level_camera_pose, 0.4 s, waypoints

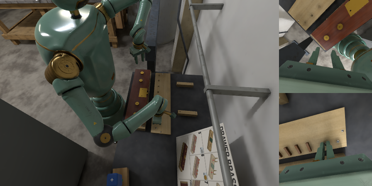R 62 779 331, 0 100 0, -13 0 -99, 8. L -35 628 717, 0 100 0, -87 0 -49, 38. Base. Camera 811, -5 82 57, 100 6 0
R515695333500600500487500401008 L491657429500600500413500451038 B500500500

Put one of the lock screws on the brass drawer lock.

R514683335500600500465500406000
